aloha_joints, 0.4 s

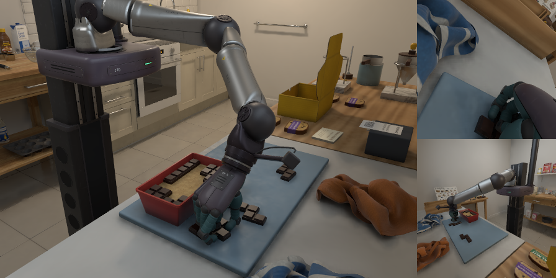R joints -26 99 -71 70 53 52 74, 598 -193 9, 1 0 -100, -17 -99 0, 17, tips 17 24 106, 17 69 107, 6 44 74, -10 40 66, -21 40 59. Torso joints 843. Base. Camera 869 -644 450, -51 76 -40, 83 56 1
[-0.459, 1.725, -1.231, 1.218, 0.933, 0.901, 1.300, 0.18, 0.017, 0.024, 0.106, 0.017, 0.069, 0.107, 0.006, 0.044, 0.074, -0.010, 0.040, 0.066, -0.021, 0.040, 0.059, 0.843, 0.000, 0.000, 0.000]

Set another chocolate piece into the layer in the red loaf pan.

[-0.458, 1.726, -1.230, 1.217, 0.933, 0.902, 1.300, 0.09, 0.017, 0.029, 0.106, 0.018, 0.061, 0.107, 0.006, 0.044, 0.074, -0.010, 0.040, 0.065, -0.021, 0.040, 0.059, 0.842, 0.000, 0.000, 0.000]
